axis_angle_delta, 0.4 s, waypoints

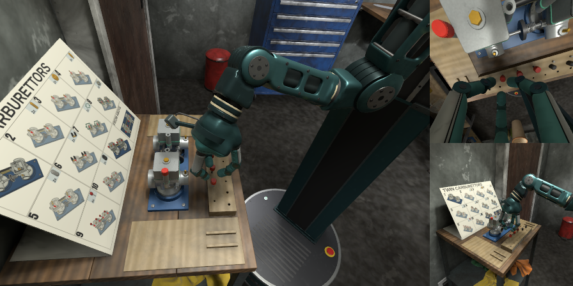R 412 -177 96, 1 -1 -100, -100 -6 0, 24, tips 0 -20 152, 18 10 153, -17 10 153. Base. Camera 657 40 520, -52 -46 -72, -72 69 8

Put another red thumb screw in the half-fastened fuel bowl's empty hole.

position: -0.7 0.4 -1.8; rotation: 0.06 0.15 0.99 1.1; gripper: 2.4; thumb: 0.0 0.0 0.0; index: 0.0 0.0 0.0; middle: 0.0 0.0 0.0
base: 0.0 0.0 0.0
